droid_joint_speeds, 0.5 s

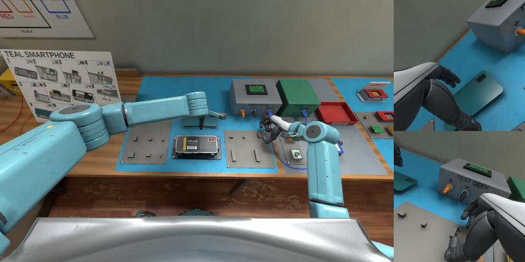R joints 8 13 12 102 39 -70 0, 476 -273 27, 1 43 -90, 100 -4 -1, 26, tips 16 19 106, 16 75 108, 7 43 74. L joints 68 9 -88 80 25 -72 80, 542 -19 56, 1 -2 -100, -100 2 -1, 88, tips 15 5 125, 21 -98 125, 4 -99 125. Torso joints 306. Base. Head 0 58. Camera 138 0 587, 53 0 -85, 0 -100 0

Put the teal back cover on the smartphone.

[0.00, 0.00, 0.00, 0.00, 0.00, 0.00, 0.00, 0.74, 0.000, 0.000, 0.000, 0.000, 0.000, 0.000, 0.000, 0.000, 0.000, 0.00, -0.13, 0.00, -0.26, 0.00, 0.07, -0.07, 0.08, 0.000, 0.000, 0.000, 0.000, 0.000, 0.000, 0.000, 0.000, 0.000, 0.000, 0.000, 0.000, 0.000, 0.00, 0.00]
